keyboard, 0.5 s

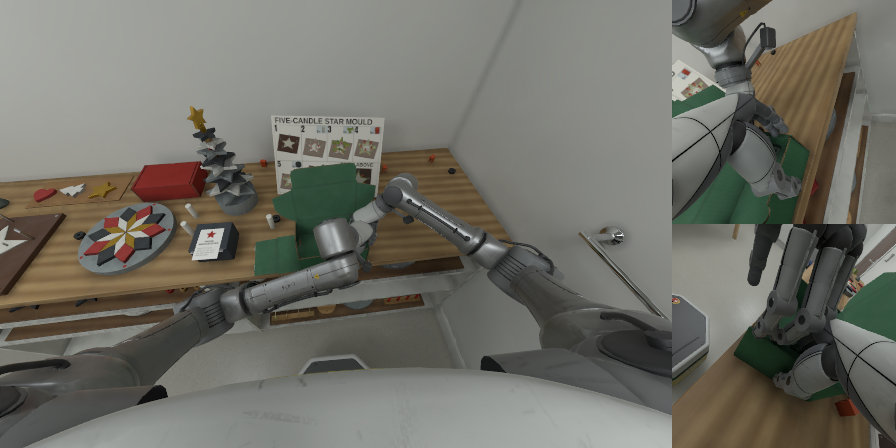R 94 663 433, 2 100 0, -98 2 -18, 3, tips 18 46 133, 24 65 134, 6 65 134, -11 65 131. L 77 601 344, 1 100 4, -61 4 -79, 71, tips 12 -8 134, 25 -93 136, 7 -97 135, -13 -92 131. Base. Head -4 53. Camera 693, 0 80 60, 100 0 0

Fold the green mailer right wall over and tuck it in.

R> a1 f2 i1 l3 x3 thumb -1 0 1 ring 0 1 1 L> a1 f9 middle 0 3 1 ring 1 -1 0
